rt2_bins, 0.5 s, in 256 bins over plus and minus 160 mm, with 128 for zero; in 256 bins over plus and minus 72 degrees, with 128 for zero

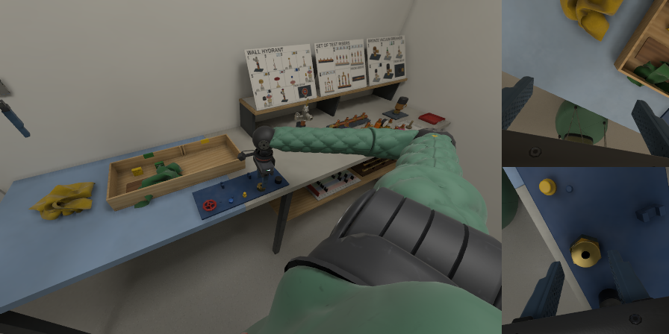R 506 -471 843, 0 0 -100, 91 -42 0, 50. L 857 158 1147, 0 0 -100, 0 -100 0, 110. Head -42 41. Camera 124 -60 1410, 56 -50 -66, -67 -74 0

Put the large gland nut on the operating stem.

0 128 128 102 128 128 128 140 128 128 128 128 128 128 0 128 128
